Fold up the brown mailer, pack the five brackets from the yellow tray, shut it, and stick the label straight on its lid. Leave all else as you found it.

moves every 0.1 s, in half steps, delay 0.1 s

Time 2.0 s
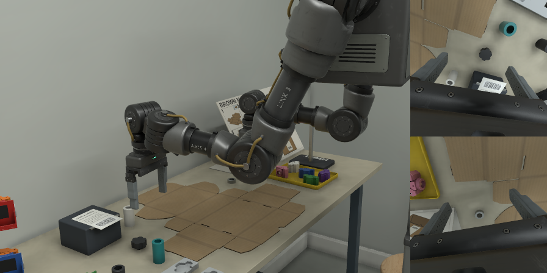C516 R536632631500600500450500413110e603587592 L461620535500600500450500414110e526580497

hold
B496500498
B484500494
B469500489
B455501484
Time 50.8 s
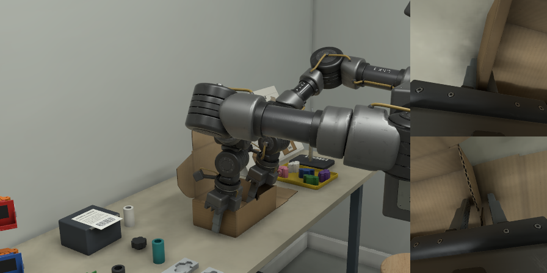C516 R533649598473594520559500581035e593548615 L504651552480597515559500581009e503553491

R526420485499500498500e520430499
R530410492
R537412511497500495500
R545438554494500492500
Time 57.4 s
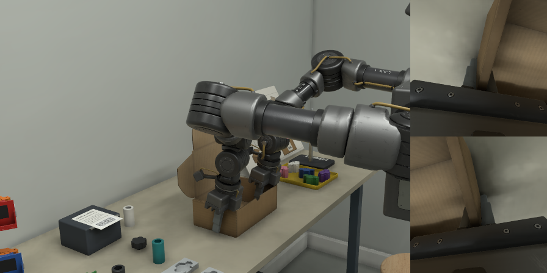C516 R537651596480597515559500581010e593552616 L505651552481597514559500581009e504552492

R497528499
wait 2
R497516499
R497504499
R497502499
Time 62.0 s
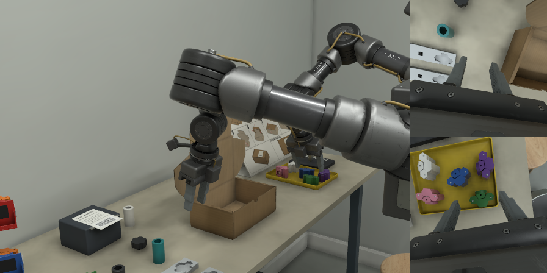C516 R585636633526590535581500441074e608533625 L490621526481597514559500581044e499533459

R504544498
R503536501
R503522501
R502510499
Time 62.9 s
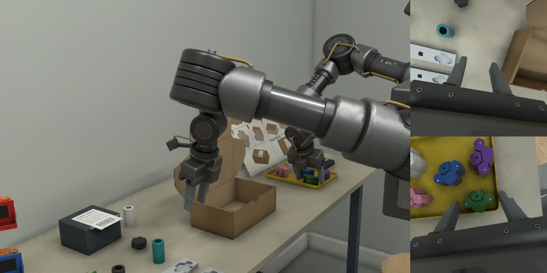C516 R586647633526590535581500441074e606540626 L490621526481597514559500581044e499533459

R500500500500500500460
R500500500500500500460
R500500500500500500490
R500500500500500500490
R500500500500500500490
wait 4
R500478500
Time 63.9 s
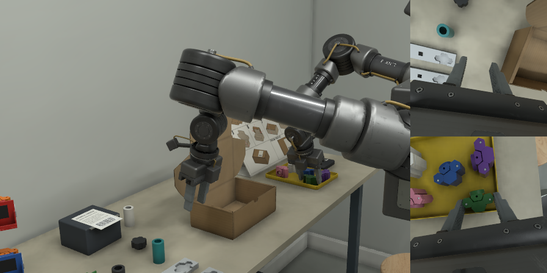C516 R586647633526590535581500441054e606541626 L490621526481597514559500581044e499533459

R499456498
R488440490500490500500e506448486
R476440479500474500500
R447448457502446499500
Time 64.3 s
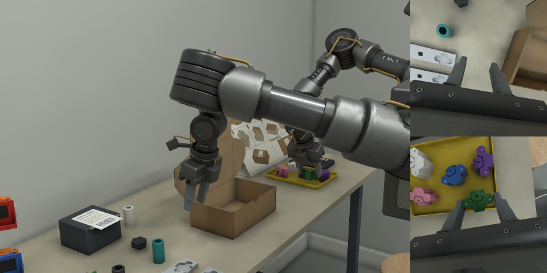C516 R585640632525590536583500444054e607534625 L490621526481597514559500581044e499533459

R422460438502422499500
R409468425500410500500
R407468421498408501500
R410470422498410501500e487484475
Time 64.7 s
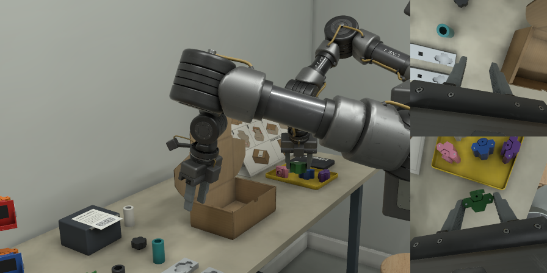C516 R571630620505590544600500490054e602526616 L490621526481597514559500581044e499533459

R409472421500412500500e488492481
R407478421500426500500e480496474
R402484421501444502500e469498460
R399492423499462503500e458506447
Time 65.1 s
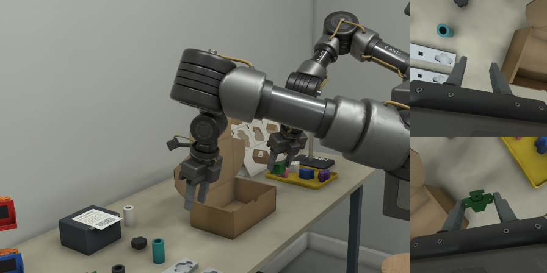C516 R552625604479590538587499549054e598523610 L490621526481597514559500581044e499533459

R399498423498474501500
R398498426500478500500
R397498424500480500500
R400498425501480502500e453536434
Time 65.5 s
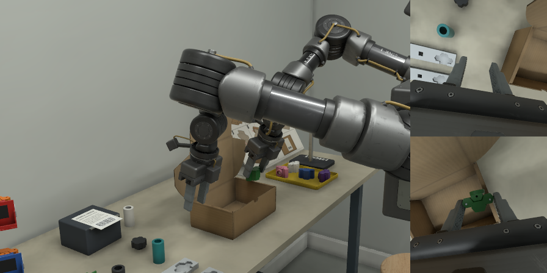C516 R530623587471590532573499568054e588526597 L490621526481597514559500581044e499533459

R403502428499480503500e456544435
R415520438499484503500
R434542453500488500500e466562450
R462568474500492500500e474584484
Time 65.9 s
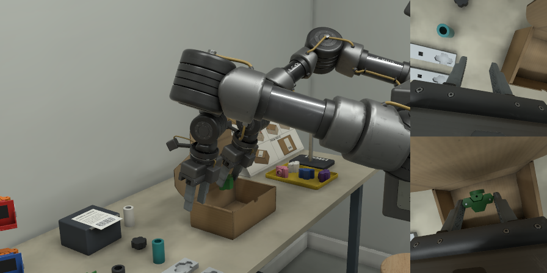C516 R510625572466590528563500577054e579534583 L490621526481597514559500581044e499533459

R487586493e484598513
R502584504e493590521
R504568504
R503546501
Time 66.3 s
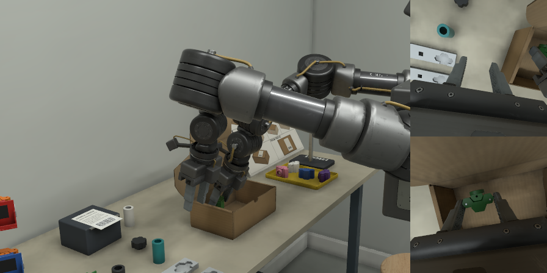C516 R505640569466590526561500580054e575553581 L490621526481597514559500581044e499533459

R502526499501500502512
R502510499
R501504502
hold
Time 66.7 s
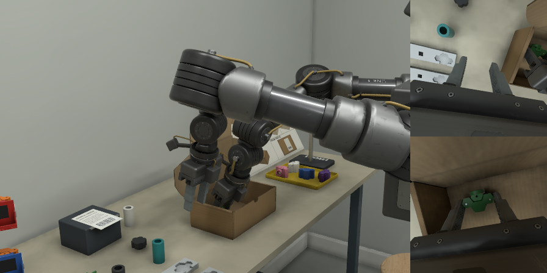C516 R506647569465590527561500580060e575558582 L490621526481597515559500581044e499533459

hold
hold
R502476499
R500450500
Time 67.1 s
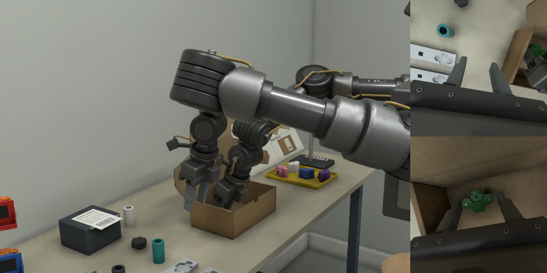C516 R506647569465590527561500580066e575558582 L490621526481597514559500581044e499533459

R501426502
R507416505500500500489
R531426527
R560450553499498498500
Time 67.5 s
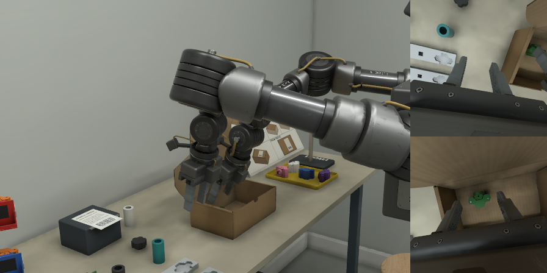C516 R507632570465590527561500580066e576549583 L490621526481597515559500581044e499533459

R582476575499496498500
R595492587500494500500e565472611
R600500588500494500500e575476610
R602500587499494498500
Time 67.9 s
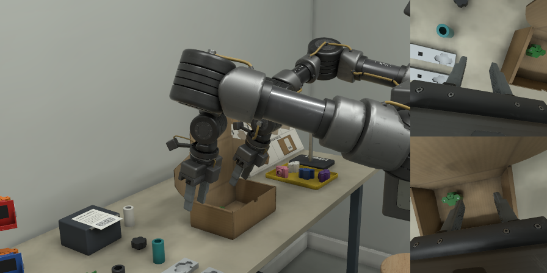C516 R524627585464590526558500582055e586541603 L490621526481597514559500581044e499533459

R600498588499494498500
R599500589499494498500
R598504592499490498500
R592508595500484500500e620508587
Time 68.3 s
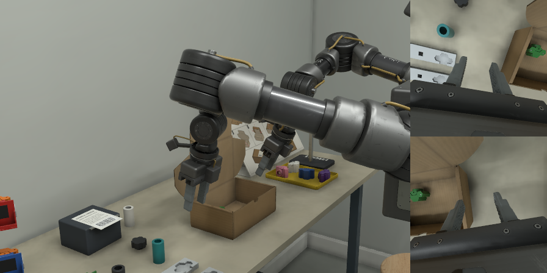C516 R544627604463590523554500584055e605538625 L490621526481597515559500581044e499533459

R588510595500480500500e632512581
R587510597500478500500
R584510596500476500500
R585510598500476500500
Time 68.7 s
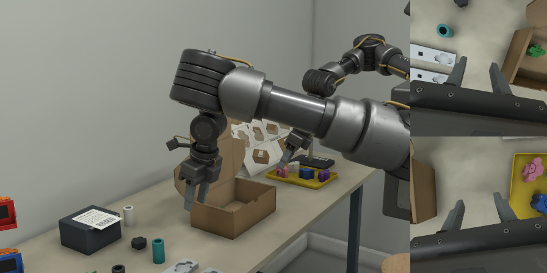C516 R562629624460590518541500591055e632541642 L490621526481597514559500581044e499533459

R582510593500478500500
R578512588502480499500e624524516
R562520570502486499500e590518506
R547526553500492500500
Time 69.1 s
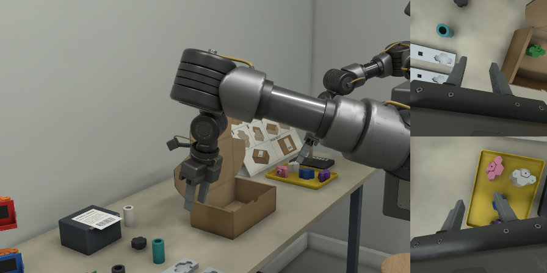C516 R579631643457590512527500596055e662548650 L490621526481597514559500581044e499533459

R533526535
R522520522
R513510512
R504504504
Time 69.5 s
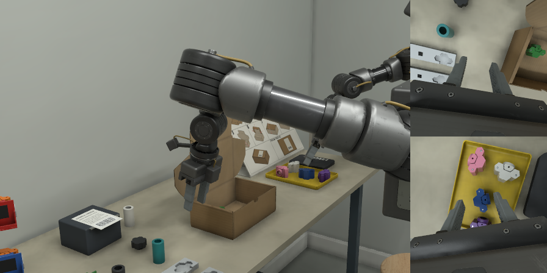C516 R585636650457590510524500597055e672552650 L490621526481597514559500581044e499533459

hold
hold
R499514498
R499530498
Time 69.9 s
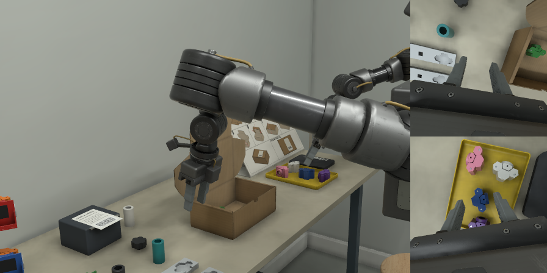C516 R586636650457590511525500597055e673552650 L490621526481597514559500581044e499533459

R500542500
R500544500
R500534500
R500522500
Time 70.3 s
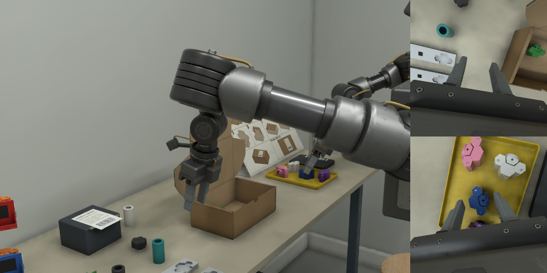C516 R586645650458590511525500597055e671556650 L490621526481597514559500581044e499533459

hold
hold
R500500500
R500500500500500500460
R500500500500500500460
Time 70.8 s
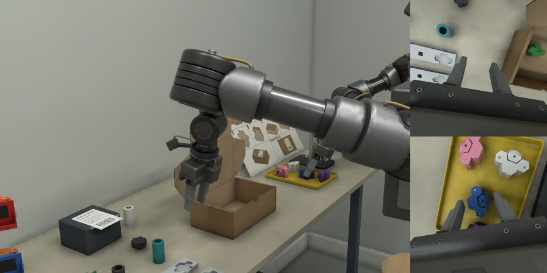C516 R586647650457590511525500597055e671558651 L490621526481597514559500581044e499533459

R500500500500500500460
R500500500500500500461
hold
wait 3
R502478499
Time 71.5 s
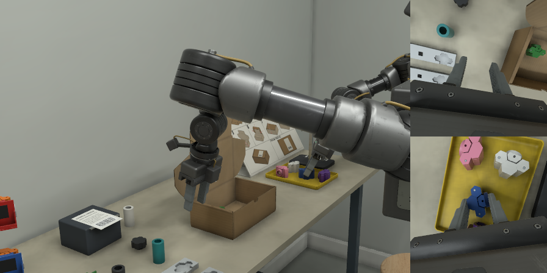C516 R585647650457590511525500597036e671558651 L490621526481597514559500581044e499533459

R498456496
R489442487500502500500
R478442475499506498500e474460497
R454452449502510499500
